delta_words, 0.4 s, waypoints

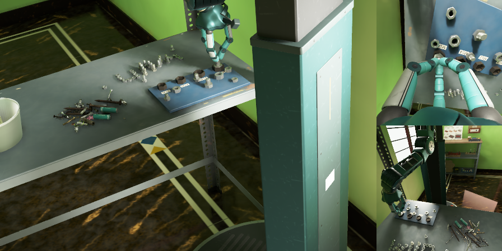R -16 810 1628, 0 100 0, -98 0 -20, 0, tips 0 -9 153, 8 4 154, -7 4 154. Base. Camera 1566, -6 54 84, 99 12 0

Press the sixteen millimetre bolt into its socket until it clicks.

R down 8 close 1t500506498i493496497m508495496 B500500500
